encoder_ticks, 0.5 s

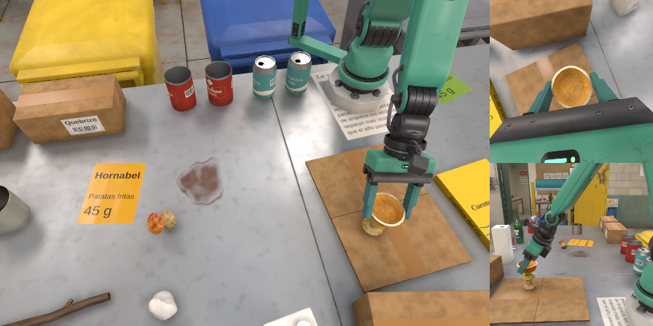R joints -29 12 132 2 171, 390 213 106, 49 27 -83, 59 -80 9, 68. Camera 771 146 681, -45 -33 -83, -58 82 -1
1722,2184,3551,2071,3991,68

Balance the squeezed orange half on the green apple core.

1722,2200,3555,2050,3992,64
